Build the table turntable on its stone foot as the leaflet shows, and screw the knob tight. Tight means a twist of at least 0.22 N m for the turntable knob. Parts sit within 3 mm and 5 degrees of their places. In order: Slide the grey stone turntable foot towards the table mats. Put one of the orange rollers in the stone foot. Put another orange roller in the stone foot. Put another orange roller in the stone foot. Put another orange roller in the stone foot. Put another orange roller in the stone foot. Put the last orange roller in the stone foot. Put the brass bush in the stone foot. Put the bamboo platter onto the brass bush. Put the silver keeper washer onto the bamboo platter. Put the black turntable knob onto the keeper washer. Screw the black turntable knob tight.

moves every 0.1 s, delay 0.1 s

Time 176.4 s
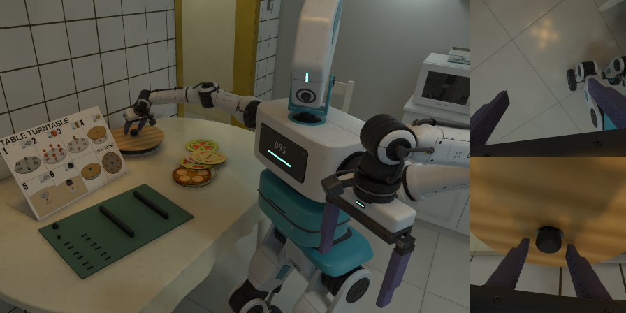C528 R384687655461578548423501436060e480619597 L557624371500600500449500586128e630570384

R509458489
R519454476500500500500
R529461465
R537474457
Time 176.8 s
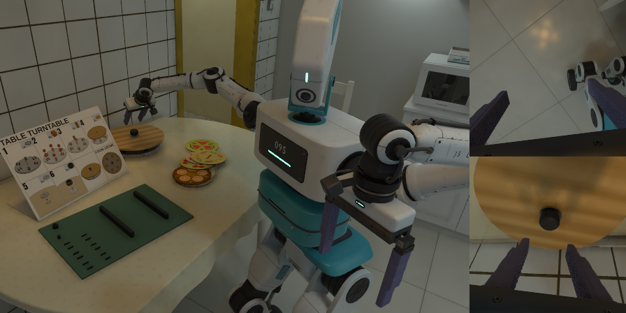C528 R388670649460577549423501436060e486600600 L557624371500600500449500586128e630570384

R539487455
R538496457
R530500465
R519501477
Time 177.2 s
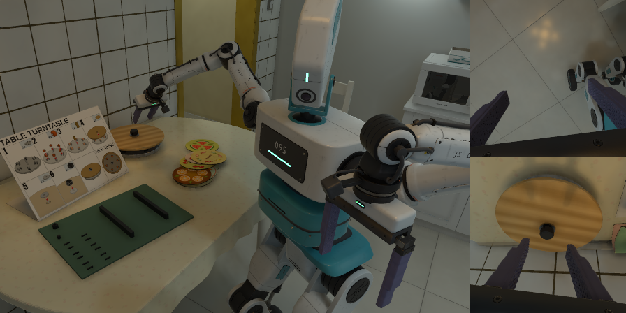C528 R404662631460577549423501436060e499579599 L557624371500600500449500586128e630570384

R510501488
R504501495
hold
hold
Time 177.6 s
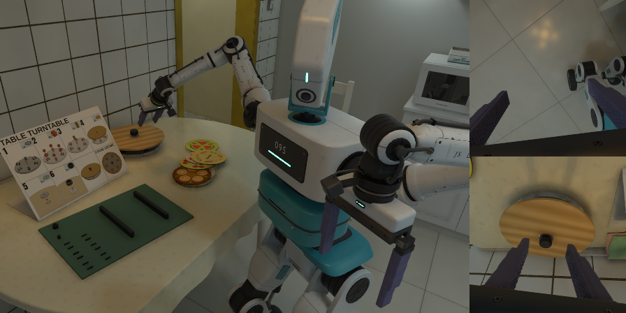C528 R409663624460578549423501436060e503575598 L557624371500600500449500586128e630570384

hold
hold
hold
hold
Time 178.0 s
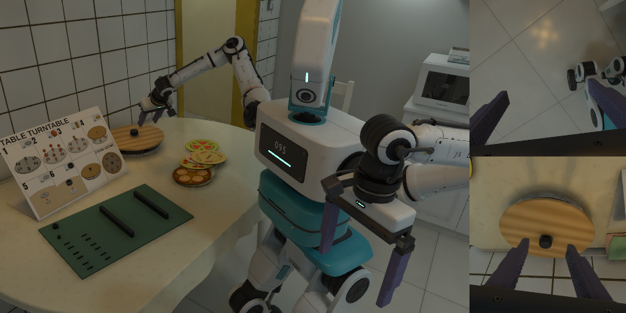C528 R409663624460578549423501436060e503575598 L557624371500600500449500586128e630570384

hold
hold
hold
hold
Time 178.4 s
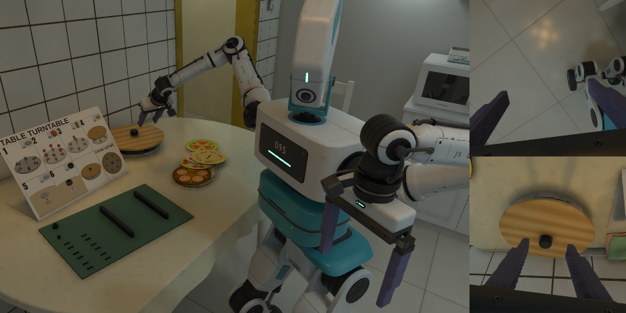C528 R409663624460578549423501436060e502575598 L557624371500600500449500586128e630570384

done
